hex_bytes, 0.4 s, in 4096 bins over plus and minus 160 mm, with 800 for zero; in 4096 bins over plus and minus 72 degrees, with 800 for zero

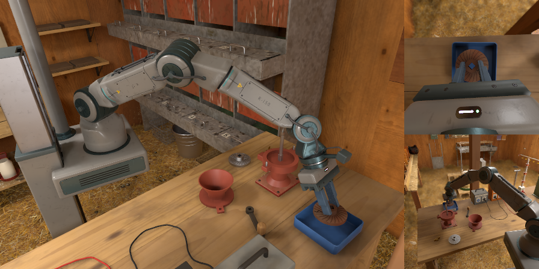R 306 562 566, 31 88 -35, -74 0 -67, 30. Base. Camera 638, -3 50 87, 100 6 0

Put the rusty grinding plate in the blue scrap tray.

7188189C5800800800D27800800800
